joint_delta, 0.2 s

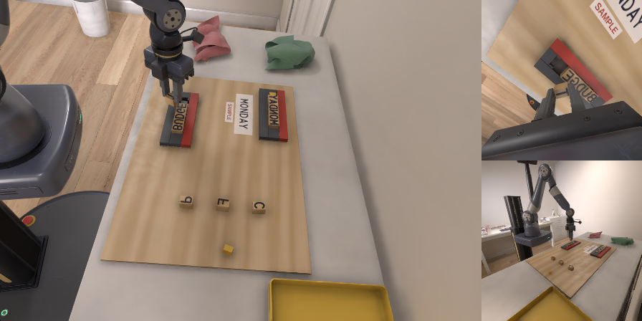R joints -25 36 108 0 36 -25, 392 155 75, 0 0 -100, 77 -64 0, 27. Torso joints 521. Camera 414 -495 647, 17 59 -79, 98 -15 10

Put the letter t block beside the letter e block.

R494525458506513311492
